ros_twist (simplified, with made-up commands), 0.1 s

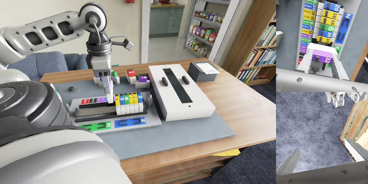R 298 -358 301, 0 0 -100, 0 100 0, 110. L 245 396 149, 0 -1 -100, -54 -84 1, 42. Base. Head 49 40. Camera 96 64 411, 51 58 -64, 75 -66 0

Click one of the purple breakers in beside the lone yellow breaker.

right_twist: {linear: {x: 0.000, y: 0.000, z: 0.000}, angular: {x: 0.00, y: 0.00, z: 0.00}}
right_gripper: {position: 0.110}
left_twist: {linear: {x: 0.007, y: -0.007, z: -0.111}, angular: {x: 0.03, y: -0.03, z: 0.05}}
left_gripper: {position: 0.029}
cmd_vel: {linear: {x: 0.000, y: 0.000}, angular: {z: 0.00}}
head: {pan: 0.00, tilt: 0.00}
